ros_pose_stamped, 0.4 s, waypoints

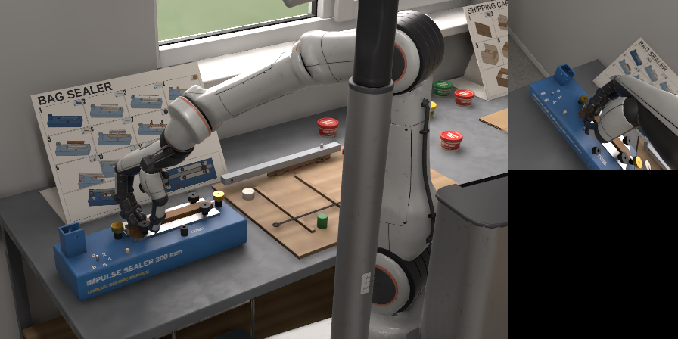R 506 274 104, -1 -1 -100, 90 45 -1, 26, tips 21 43 176, 34 90 179, 9 90 178, -14 57 94, -31 56 85. Base. Camera -729 631 887, 80 -39 -47, -43 -90 1
pose: {position: {x: 0.5058, y: 0.2744, z: 0.1037}, orientation: {x: 0.527, y: 0.850, z: -0.008, w: 0.001}}
gripper: {position: 0.0256}
thumb: {thumb_x: 0.0213, thumb_y: 0.0432, thumb_z: 0.1765}
index: {index_x: 0.0339, index_y: 0.0900, index_z: 0.1785}
middle: {middle_x: 0.0094, middle_y: 0.0901, middle_z: 0.1779}
ring: {ring_x: -0.0142, ring_y: 0.0571, ring_z: 0.0938}
little: {little_x: -0.0307, little_y: 0.0557, little_z: 0.0849}
base: {forward: 0.0000, left: 0.0000, turn_left: 0.000}

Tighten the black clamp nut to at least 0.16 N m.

pose: {position: {x: 0.5066, y: 0.2741, z: 0.1039}, orientation: {x: 0.411, y: 0.912, z: -0.004, w: 0.000}}
thumb: {thumb_x: 0.0213, thumb_y: 0.0431, thumb_z: 0.1765}
index: {index_x: 0.0339, index_y: 0.0898, index_z: 0.1786}
middle: {middle_x: 0.0094, middle_y: 0.0903, middle_z: 0.1780}
ring: {ring_x: -0.0143, ring_y: 0.0575, ring_z: 0.0932}
little: {little_x: -0.0304, little_y: 0.0558, little_z: 0.0850}
base: {forward: 0.0001, left: 0.0000, turn_left: 0.000}
